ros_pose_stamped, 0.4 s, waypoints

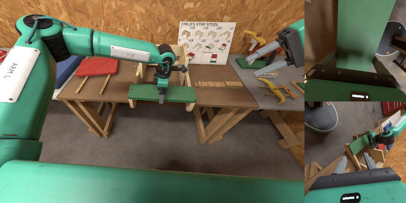R 475 -314 328, 6 67 -74, 23 71 66, 55. L 547 -21 103, 0 0 -100, -100 2 0, 110. Base. Camera 131 3 538, 63 4 -77, 6 -100 0
right_pose: {position: {x: 0.4746, y: -0.3143, z: 0.3282}, orientation: {x: -0.121, y: -0.925, z: -0.359, w: 0.014}}
right_gripper: {position: 0.0552}
left_pose: {position: {x: 0.5473, y: -0.0212, z: 0.1032}, orientation: {x: 0.700, y: -0.714, z: -0.002, w: 0.001}}
left_gripper: {position: 0.1100}
base: {forward: 0.0000, left: 0.0000, turn_left: 0.000}

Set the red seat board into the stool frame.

right_pose: {position: {x: 0.4742, y: -0.3152, z: 0.3287}, orientation: {x: -0.121, y: -0.925, z: -0.359, w: 0.014}}
left_pose: {position: {x: 0.5541, y: -0.0011, z: 0.1745}, orientation: {x: 0.717, y: -0.694, z: 0.029, w: 0.058}}
left_gripper: {position: 0.1050}
base: {forward: 0.0002, left: -0.0001, turn_left: 0.000}
